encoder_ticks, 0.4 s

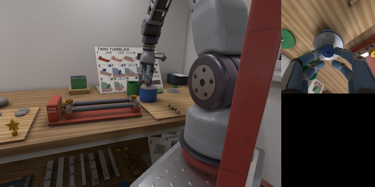R joints 32 20 115 5 43 -149, 707 -247 109, 6 3 -100, -39 92 0, 24, tips 18 -20 146, 18 20 146, -18 17 146, -18 -17 145. Torso joints 382. Base. Camera 205 420 290, 60 -75 -28, -78 -63 3
2417,2271,3362,2101,2537,357,24,18,-20,146,18,20,146,-18,17,146,-18,-17,145,382,0,0,2048

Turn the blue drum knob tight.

2419,2273,3362,2056,2515,956,7,18,-1,139,18,-6,135,-18,-4,137,-18,4,137,382,0,0,2048
